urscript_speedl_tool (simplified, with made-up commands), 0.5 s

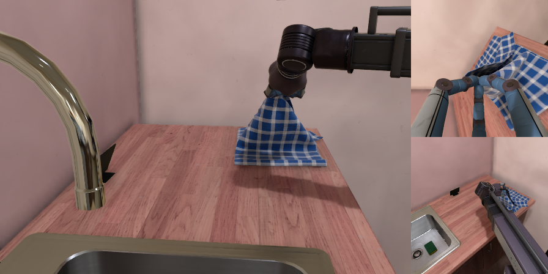R 194 192 994, 7 50 86, -4 87 -50, 3, tips 0 -11 144, 8 3 143, -8 3 144. Camera 369, 0 30 95, 100 1 0

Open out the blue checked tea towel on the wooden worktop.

speedl(in_tool([0.000, 0.033, -0.093, 0.09, 0.01, -0.01]), a=5)
rq_move(255)
set_thumb([0.000, 0.000, 0.000])
set_index([0.000, 0.000, 0.000])
set_middle([0.000, 0.000, 0.000])
